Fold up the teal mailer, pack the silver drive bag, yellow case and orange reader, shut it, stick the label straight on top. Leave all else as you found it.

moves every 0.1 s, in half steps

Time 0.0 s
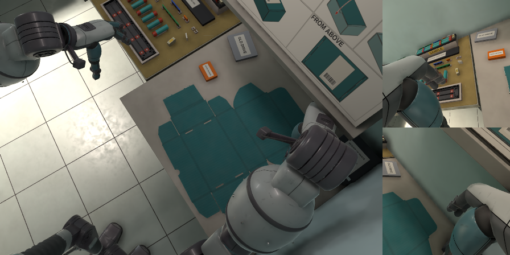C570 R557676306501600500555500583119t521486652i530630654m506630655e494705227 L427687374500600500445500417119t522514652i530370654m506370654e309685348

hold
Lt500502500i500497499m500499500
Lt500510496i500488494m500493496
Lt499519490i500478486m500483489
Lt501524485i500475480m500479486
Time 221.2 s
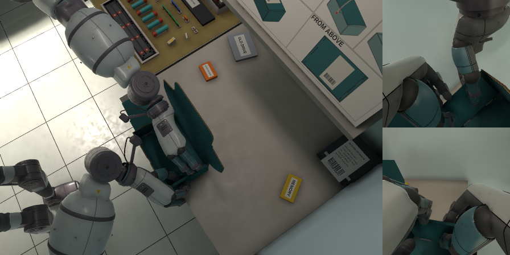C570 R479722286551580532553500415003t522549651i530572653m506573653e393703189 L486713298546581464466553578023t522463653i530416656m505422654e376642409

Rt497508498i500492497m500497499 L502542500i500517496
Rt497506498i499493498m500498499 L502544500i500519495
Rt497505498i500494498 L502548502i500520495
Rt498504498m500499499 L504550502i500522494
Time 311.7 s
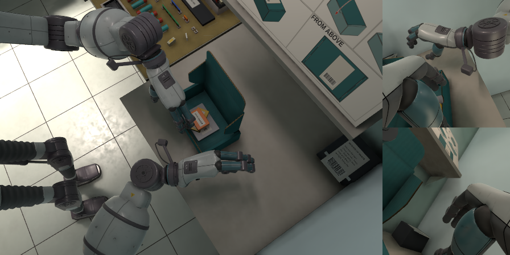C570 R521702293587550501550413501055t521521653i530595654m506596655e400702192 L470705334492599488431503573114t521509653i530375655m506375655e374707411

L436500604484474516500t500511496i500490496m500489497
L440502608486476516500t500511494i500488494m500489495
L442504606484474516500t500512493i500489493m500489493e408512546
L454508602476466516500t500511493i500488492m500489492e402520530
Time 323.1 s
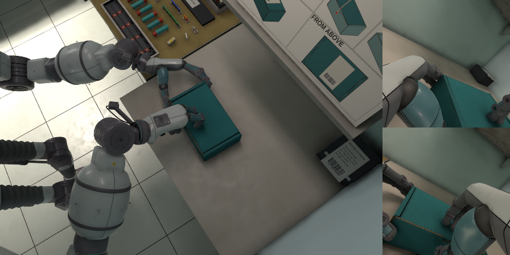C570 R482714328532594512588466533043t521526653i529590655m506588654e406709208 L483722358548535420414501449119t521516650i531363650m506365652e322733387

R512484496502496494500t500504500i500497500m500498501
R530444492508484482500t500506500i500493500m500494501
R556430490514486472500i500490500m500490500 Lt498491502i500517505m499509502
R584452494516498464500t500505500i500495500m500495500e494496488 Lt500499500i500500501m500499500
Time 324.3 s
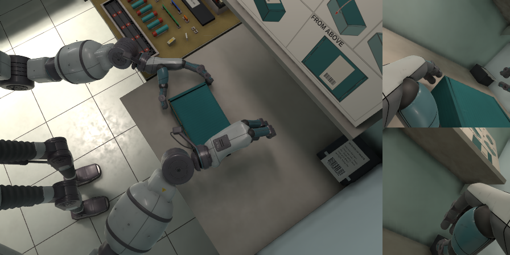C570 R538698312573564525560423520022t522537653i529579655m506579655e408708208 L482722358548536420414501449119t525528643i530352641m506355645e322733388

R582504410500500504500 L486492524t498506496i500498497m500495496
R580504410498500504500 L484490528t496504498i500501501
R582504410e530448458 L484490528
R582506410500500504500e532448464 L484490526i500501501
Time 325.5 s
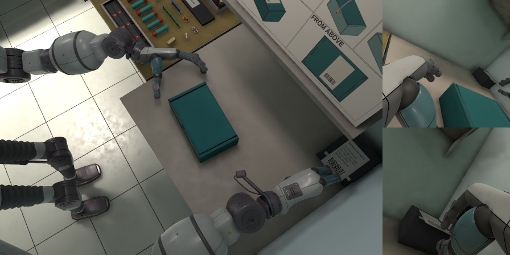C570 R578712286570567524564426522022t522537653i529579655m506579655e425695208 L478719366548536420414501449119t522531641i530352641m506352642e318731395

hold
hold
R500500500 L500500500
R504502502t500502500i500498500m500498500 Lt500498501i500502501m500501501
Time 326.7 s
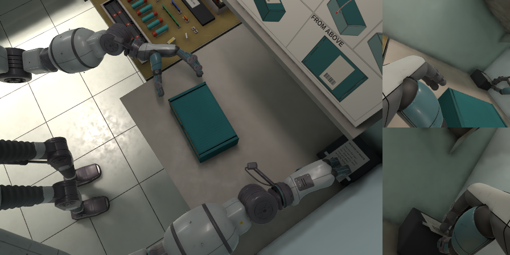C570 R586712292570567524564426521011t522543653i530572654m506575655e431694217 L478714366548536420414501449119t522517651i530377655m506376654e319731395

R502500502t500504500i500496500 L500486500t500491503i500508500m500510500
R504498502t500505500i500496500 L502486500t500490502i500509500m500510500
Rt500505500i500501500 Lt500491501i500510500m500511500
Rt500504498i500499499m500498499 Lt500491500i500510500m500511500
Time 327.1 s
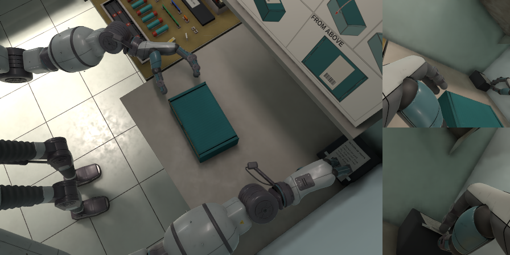C570 R586712292570567524564426521007t521546654i530571655m506576655e432694217 L478711366548536420414501449096t522505653i530388654m506388655e320731395

Rt501508497i500494498m500496499 Lt500490500i500510500m500511500
Rt502512495i500488496m500494498 Lt500490500i500511500m500511500
Rt501513496m500495498 Lt500489500i500511500m500511500
Rt501509497i499490496m500496498 Lt500489500i500511500m500511500
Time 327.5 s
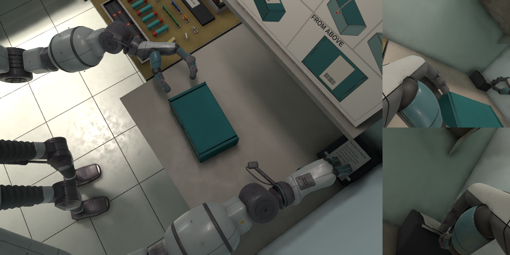C570 R586711292570567524563426521002t522550652i530570654m506574654e432694217 L478711366548536420414501449070t522492653i530402655m506402655e320731395

L500500500t500488500i500511500m500511500
Ri499490496 Lt500489500i500511500m500511500
Rt501509497i500489496 Lt500489500i500511500m500511500
Rt501510496m500496498 Lt500489500i500511500m500511500
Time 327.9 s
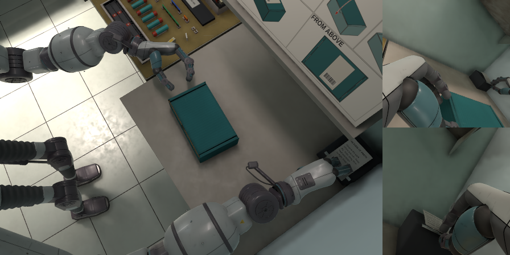C570 R586711292570567524563426521001t522550652i530569654m506573654e432694218 L478711366548536420414501449043t522479653i530415655m506416655e320731395

Ri500489496 Lt500489500i500505500m499505500
Lt500489500i500505500m499504500
Lt500489500m500502500
Lt500499500
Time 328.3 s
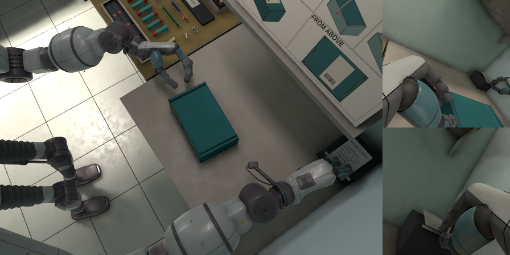C570 R586711292571567524563426521001t522550651i530569654m506573653e432694218 L478711366548536420414501449024t522466653i530422655m506421655e320731395

Lt500495499i500506499m500503499
R498500500500500498500i499488496 L502496500502500500500t499499500i501500500m500500499
R496488498502500494500 L506488500506502498500t500499500i501500500
R496480498504500490500 L508482502508506496500t500494499i500502499m500501500
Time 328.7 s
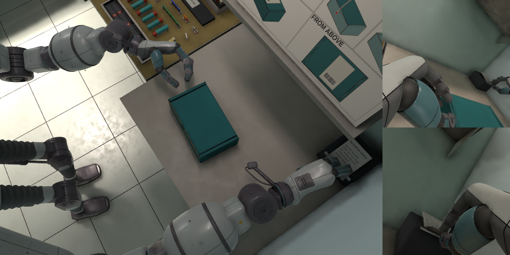C570 R586709292573564525561423520000t521551651i529567654m506571652e430696218 L478710366547537420413503450022t521465653i530423654m506422654e321731396

R496472498504500486500 L506480502510506494500t500498500i500499500m500499501
R494468498504500486500i500492496m501497499 L506482502510504494500t500497499i499501499
R488462496506500486500t501508498 L508482500508504496500t500501501i500497501
R484454490506502484500 L510482496508506496500
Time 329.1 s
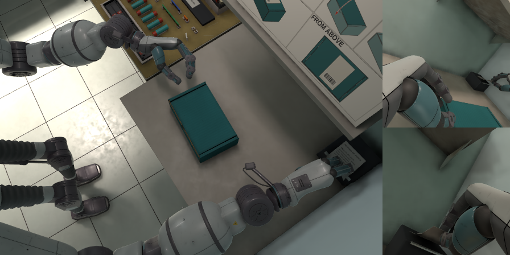C570 R585702291578557527554418518000t521551651i529566653m506571653e426702222 L480706367546541421412509454018t522462653i530424654m506422655e324729400

R480454488506502482500i500492497m500497499 L512484494508506496500
R480450486506500480500 L512486494508504496500
R480450486506500480500 L510490492508504496500
R464458496506500484500 L510492490508504496500
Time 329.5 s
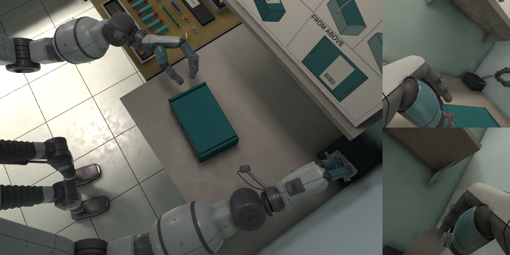C570 R580690288586543529541410513000t521551651i529566653m506571653e419709228 L482703365544545422410515458020t522462653i530422655m506422655e328727403

R432478516502502492500 L510496492508504496500
R408494532e432544494 L508496492508504496500
R398498538500504500500e428544496 L508496490506504496500
R398500540e426540502 L508496490504502498500
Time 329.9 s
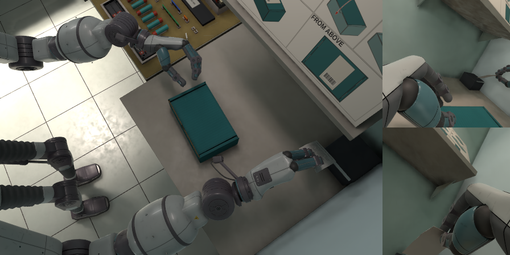C570 R560688295587541527540409512000t521551651i529566653m506571653e406718227 L484703363543548423410520462020t522462653i530422655m506422655e331727405

R400500540500502500500e426538508 L510498490504502498500
R400500538500502498500e426536510 L510498490506502498500
R400500540500502500500 L510500490506502498500
R400498540500502500500 L508496490504502498500
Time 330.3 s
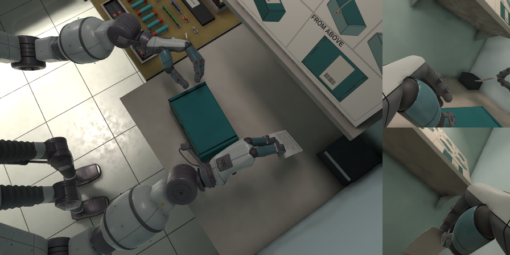C570 R538687303588541525540409512000t521551651i529566653m506571653e390726228 L486702361543550425410523464020t522462653i530422655m506422655e333726404

R398500540502502500500 L508498490504502498500
R398500540500502500500 L508498492504502498500
R400500540500504500500e418524530 L510498492504502498500
R408500538 L510498490506502496500
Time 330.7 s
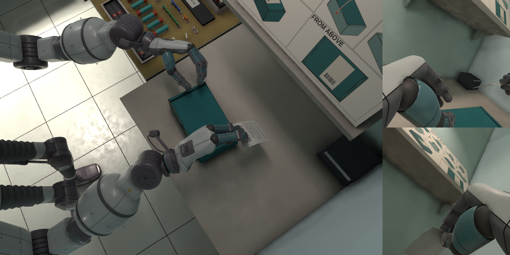C570 R519687310588541523540409510000t521551651i529566653m506571653e372732234 L488702359542551425409525466020t522462653i530422655m506422655e336726405

R422502536500502500500 L508498490506502496500
R436504534t502509497i500491496e446512524 L508498490504504498500
R444506536e464504502 L510498490504504498500
R448510538e478500486 L510498490504502498500
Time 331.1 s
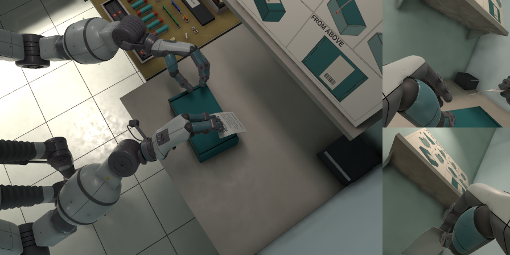C570 R502688318588541522540409510000t521551651i530566653m506571653e360734238 L490701357542553426409528469020t522462653i530422655m506422655e338725405

R450508538e480500492 L510498490504502498500
R452510540e484500494 L508498490506502498500
R452508542e484500498 L508496490506502498500
R462508534e490500496 L508498492504502498500
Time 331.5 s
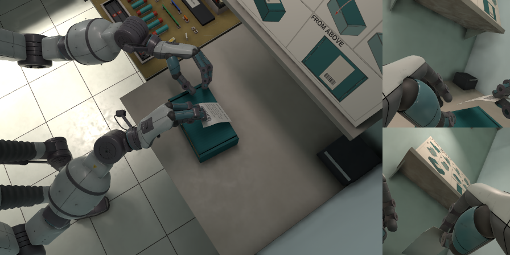C570 R493690326588541522540409510000t522551651i530566653m506571653e356734237 L492701355541555428409531472020t522462653i530422655m506422655e341724405

R482504518e498500496
R496504504
hold
hold
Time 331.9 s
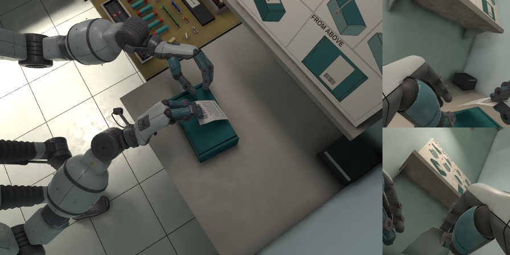C570 R490691328588541522540409510000t522551651i530566653m506571653e355734237 L493701354541556428409531472020t522462653i530422655m506422655e342724405

R500510498504504502500e494502508
R500520498508508504500e486504518
R500524498510510506500e484504522
R502520498508510504500e488502518
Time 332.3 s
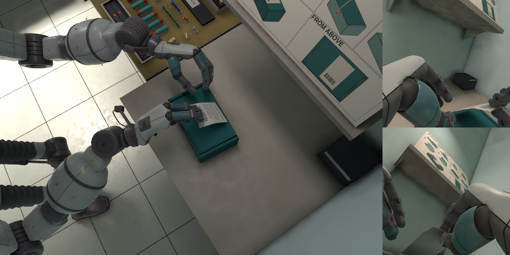C570 R490694327588543520543410502000t522551651i530566653m506571653e353735239 L493701354541556428409531472020t522462653i530422655m506422655e342724405

R500512500506506502500t501508497m500496498
hold
hold
hold
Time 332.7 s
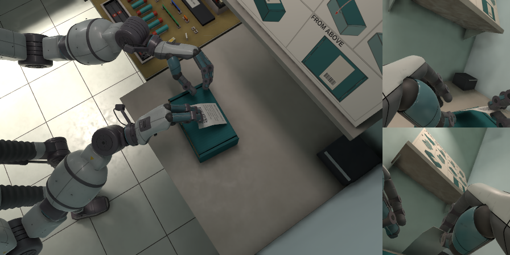C570 R490695327588543519543410500000t521551651i530565653m506571653e352735241 L493701354541556428409531472020t522462653i530422655m506422655e342724405

hold
hold
R502498500
hold
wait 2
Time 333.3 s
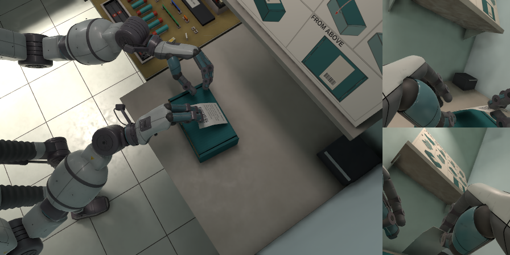C570 R491695327588543519543410500000t521551651i530565653m506571653e352735241 L493701354541556428409531472020t522462653i530422655m506422655e342724405

R498512498500498500500t503518493i499485493m500493497e504498482
R496524496t504526489i499480491m500490496e506496468
R492528494498498500500t504527488i499479490e506494462 L500500498
R488524494m501491496e496494470 L502500494
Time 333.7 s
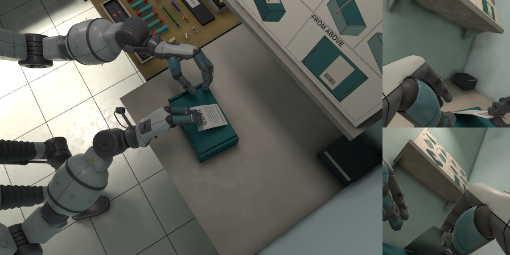C570 R490699327588543520543410501000t521552651i528565653m505569652e353734236 L492701354541556428409531472020t522462653i530422655m506422655e342724405

R488526494498500504500e488496482 L514502474
R490526496498500506500e486498492 L526504454
R494528496496500510500e482500502 L532506442
R496526496494500512500e490500502 L532508440
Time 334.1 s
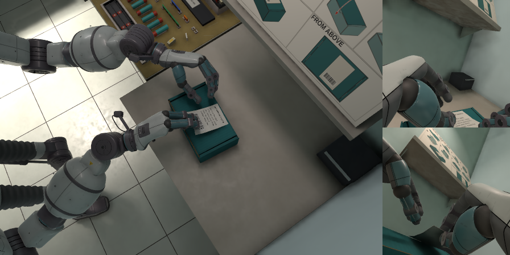C570 R487705326586547519547412503000t521552651i529565653m506569652e350734234 L497702346541556428409531472020t522462653i530422655m506422655e347725398

R498514500496500508500 L528508446e528500474
L522512458e524494498
R500500502 L514516474e512496502
L508520486e502500496
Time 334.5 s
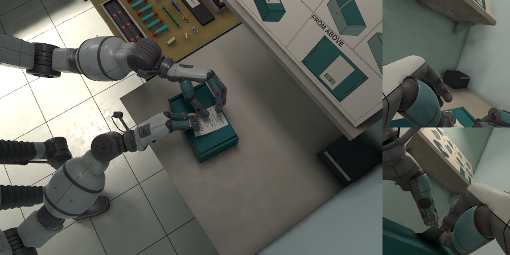C570 R487707325585550518550414504000t521552651i529565653m506569652e350734234 L502704337541556428409531472020t522462653i530422655m506421655e352725395

L504522494
Rt503520492i500484493m500493497 L500524496
R500498500t501507498i500494498m500498499 L498526500
R502496500t500499500i499500500m500501500 L500524502
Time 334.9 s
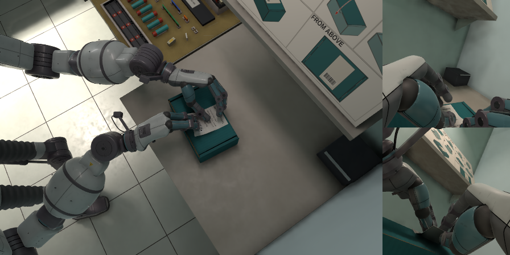C570 R487707325584550518550414504000t522551651i531565653m506569653e350734234 L503709335541555428409531472019t523461653i530422655m506421655e351725395

R502494500500500502500i498501500 L500518500t498501500
R502494500i499502500m500501500
R502496502t500500499 Lt495503500
R502496502498500500500t500499499i500503500m500503500 Lt494504500
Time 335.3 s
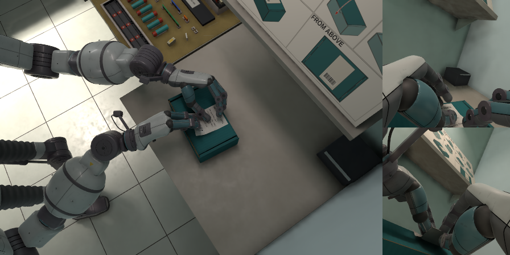C570 R487706326584551518551414504000t521548652i529567653m506571653e351734234 L502710335542555428409532472018t525460653i530422655m506421654e350725395

R502496502t500492500i500509500m500507500 Lt493504500
R502496500500500502500t500486501i501513501m500511501 Lt493504501m499501500
R502496500t500484500i501513501m500511501 L500512500t493505501
Rt501487500m500506501 Lt493505501
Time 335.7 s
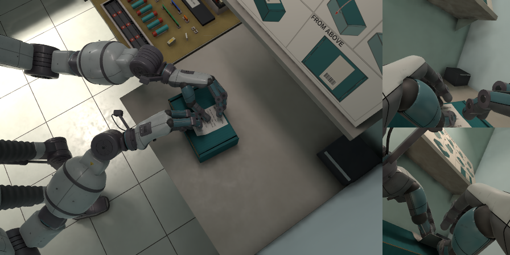C570 R488705326584552518552415505026t520534653i530579654m506581654e353734234 L503710335542555428410532472018t523461653i530422655m506422654e350725395

Rt501491500
hold
Rt502499500i500501500 Lt493506501
R494502498t503501500
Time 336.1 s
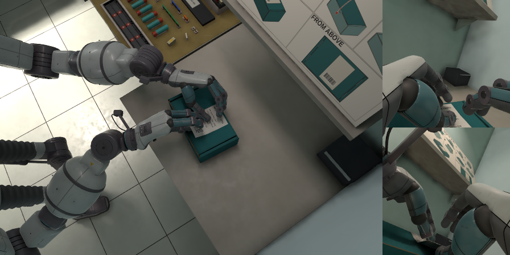C570 R488705326584552518552415505037t520526653i530583654m506584654e353734234 L503710335542555428410532472018t523461653i530422655m506422654e350725395

R488502496t503503501 Lt492506500m500501501
R484500494t503504501 Lt492506500
R480498492t502504500
R466498484t501505500 Lm500498501
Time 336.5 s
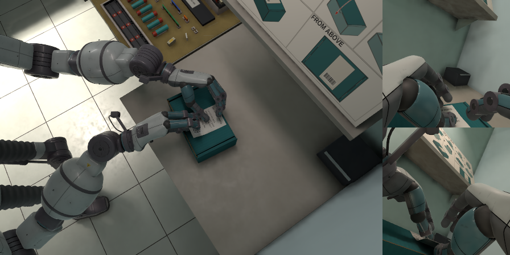C570 R486706325584551518552414505035t523528654i530583654m506584654e350733233 L502709335542555427409532472020t523463653i530422655m506424654e350725395

R456496478e460492470 Lt491503500
R468496482t498505499
R484496492t497505499 Lt487497499m500499500
Lt486493498m500500499
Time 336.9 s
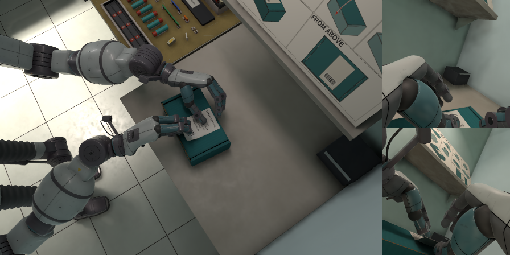C570 R479705321584551518551414505031t523532654i530583654m506584654e344732229 L502710335541555427409531472025t525468654i530422655m506422655e350725395

Rt498501499 Lt487495498
Rt499499500 Lt487498498
hold
R504502500t500499500 Lt488500499
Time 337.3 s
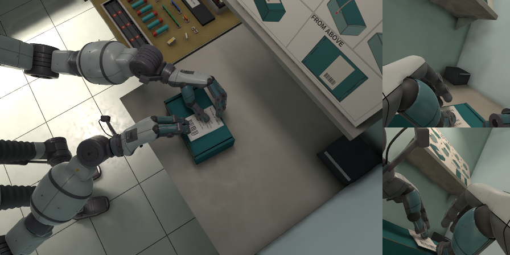C570 R479705321584552518552415505030t521533653i530583654m506584654e344732228 L502710335541555427409531472020t522462653i530422655m506421654e350725395

R506504502
Lm500501500
hold
Lt490503500
Lt490504500
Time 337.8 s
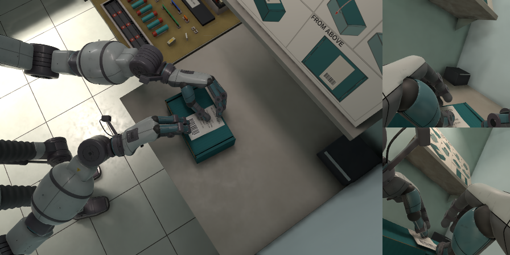C570 R479705321584552518552415505030t521533653i530583654m506584654e344732229 L502710335541555427409531472017t521460653i530422655m506421655e350725395

R504494488t500496500i500504500m500504500 L502504500
R508482466t500492500i500508500m500508500 L500486500t490505500
R512472450t500489500i500511500m500510500 L486478492t491505500m500501500
R514468446t500488500i500511500m500511500e522482446 L462484482t497505500
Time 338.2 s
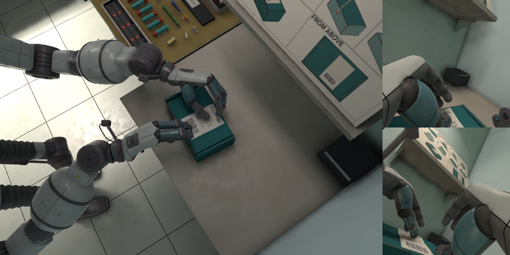C570 R480703317584552518552415505041t521528653i530589654m506589654e346731223 L502707335541555428409531472020t513462653i530422655m506422655e350726394

R516470448e526482444 L444494474t507500501
R518470450e526482448 L440498472t509498501e450518486
R522470452 L450504476500498500500t508497500e458512498
R526468452 L468510484
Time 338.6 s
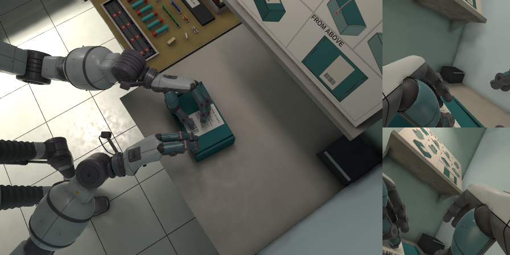C570 R484695304584552518552415505060t521518653i530597654m506598654e352726211 L489706329542556429410531471020t519463653i530422655m506422655e341729391

R528472452 L482518490
R528472454 L492522494
R528470454e530474454 L498516498
R528470454e532470452 L500508500
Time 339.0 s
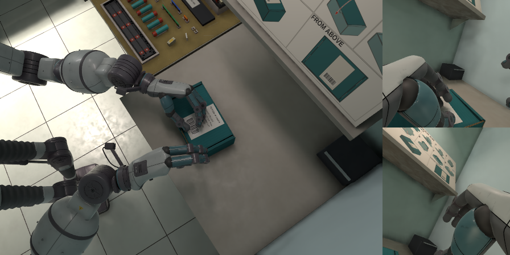C570 R491688294584552518552415505060t521518653i530598654m506598654e358721201 L487710328542556428410531471019t521462653i530422655m506422655e337730391

R522478464 L500492500
R512490482 L500470500m500499500e514492512
L496452510t500504501i500496500m500496500e516488530
L486450528t500508501i500493500m500493500e506486540
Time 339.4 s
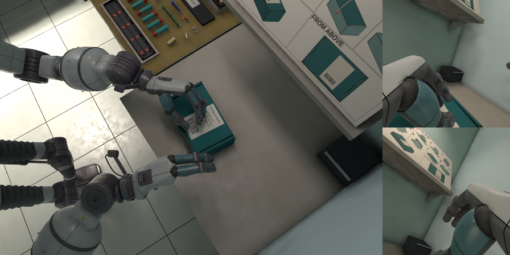C570 R494685289584552518552415505060t521518653i530598654m506598654e361718196 L487704328542556428410531471021t521462653i530421655m506421655e339729394

L474458550t500510500i500491500m500491500e488486548
L464458568
L458460578
L456462580
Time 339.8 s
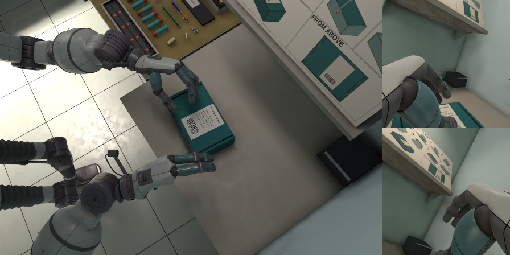C570 R494685289584552518552415505060t521518653i530598654m506598654e361718196 L479695342542556429410531471039t521472653i530413655m506412655e334725406

L458462580
L458462580
L468470560
L484486528
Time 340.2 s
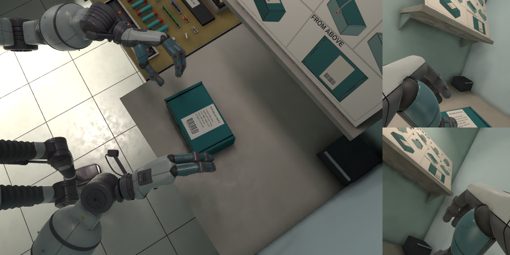C570 R493685289584552518552415505060t521518653i530598654m506598654e361718196 L471687358542556429410531471039t521472653i530412655m506412655e326719421

hold
hold
hold
hold
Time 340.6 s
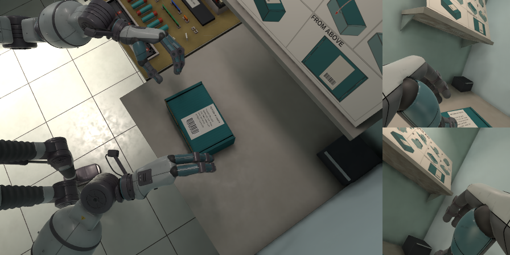C570 R494686289584552518552415505060t521518653i530598654m506598654e361718197 L470687359542556428409531471039t521472653i530412655m506412655e326718422

hold
R496498500
hold
hold
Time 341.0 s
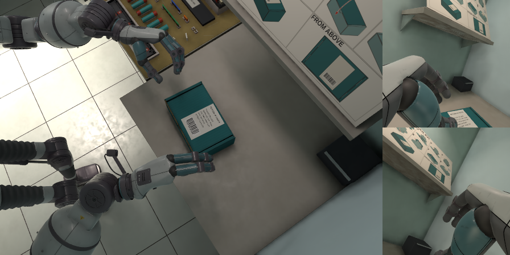C570 R493685289584552518552415505060t521518653i530598654m506598654e361718196 L470687359542556428409531471039t521472653i530412655m506412655e326718422

hold
hold
hold
hold
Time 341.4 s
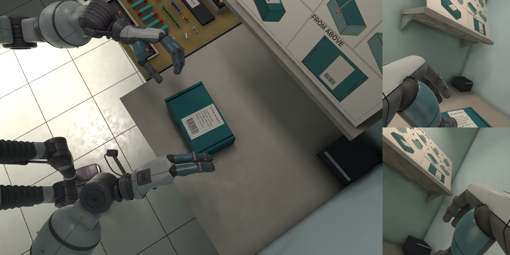C570 R493685289584552518552415505060t521518653i530598654m506598654e361718196 L470687359542556428409531471039t521472653i530412655m506412655e326718422

hold
hold
hold
hold
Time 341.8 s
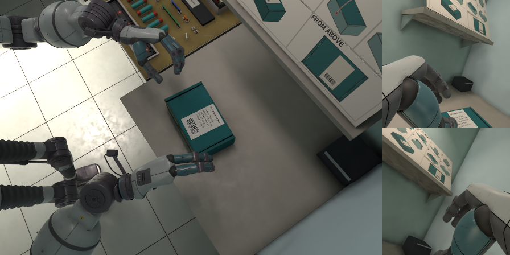C570 R493685289584552518552415505060t521518653i530598654m506598654e361718196 L470687359542556428409531471039t521472653i530412655m506412655e326718422

done
